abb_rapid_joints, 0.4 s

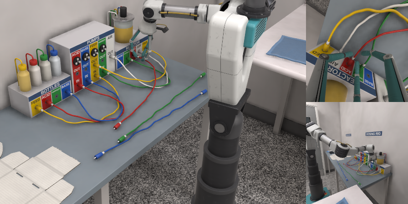R joints 31 57 -35 86 57 -76 -69, 594 -537 829, 22 -4 -97, 10 100 -2, 29, tips 0 -21 200, 19 10 200, -18 10 200. Torso joints 427. Base. Camera -275 1092 1795, 37 -75 -55, -89 -46 3
MoveAbsJ [31.1,57.3,-34.9,85.7,56.6,-76.0,-69.5], vmax, fine, tool0;
g_MoveTo 29.1;
Set_thumb [0.0,-21.0,199.8];
Set_index [18.9,10.4,199.6];
Set_middle [-17.6,10.3,199.6];
Set_torso [426.8];
Set_base [0.0,0.0,0.0];

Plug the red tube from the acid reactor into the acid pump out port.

MoveAbsJ [30.6,60.5,-36.4,97.9,58.3,-81.6,-73.9], vmax, fine, tool0;
g_MoveTo 28.5;
Set_thumb [0.0,-21.7,199.8];
Set_index [18.5,10.5,199.7];
Set_middle [-17.3,10.3,199.6];
Set_base [0.1,0.0,0.0];
